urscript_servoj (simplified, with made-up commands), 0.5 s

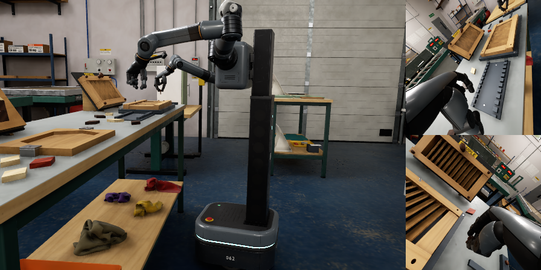R joints 29 56 -19 115 50 -79 29, 604 -260 970, 0 0 -100, 98 20 0, 5, tips 16 35 124, 24 58 126, 6 55 124, -13 42 57. L joints 91 136 -100 123 123 -50 -36, 400 478 995, 0 0 -100, -87 50 0, 26, tips 17 -17 108, 27 -75 109, 6 -43 74, -13 -41 66. Torso joints 619. Base. Camera -316 1897 1051, 27 -95 -17, -96 -28 2
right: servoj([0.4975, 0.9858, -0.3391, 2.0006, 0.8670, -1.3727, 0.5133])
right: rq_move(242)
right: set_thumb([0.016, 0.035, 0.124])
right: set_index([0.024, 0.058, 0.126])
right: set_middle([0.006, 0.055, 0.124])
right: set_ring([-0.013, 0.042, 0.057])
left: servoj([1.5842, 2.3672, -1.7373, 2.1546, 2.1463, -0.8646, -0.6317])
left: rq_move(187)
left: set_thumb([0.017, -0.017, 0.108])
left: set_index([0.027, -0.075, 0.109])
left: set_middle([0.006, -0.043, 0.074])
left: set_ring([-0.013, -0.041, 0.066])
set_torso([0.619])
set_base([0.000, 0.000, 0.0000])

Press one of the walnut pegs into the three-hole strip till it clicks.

right: servoj([0.7030, 0.7723, -0.5870, 1.9817, 0.6791, -1.4829, 0.7303])
right: rq_move(255)
right: set_thumb([0.018, 0.047, 0.120])
right: set_index([0.024, 0.049, 0.122])
right: set_middle([0.006, 0.052, 0.123])
right: set_ring([-0.013, 0.041, 0.057])
left: servoj([1.5846, 2.3670, -1.7382, 2.1535, 2.1478, -0.8646, -0.6330])
set_base([0.000, 0.000, 0.0002])
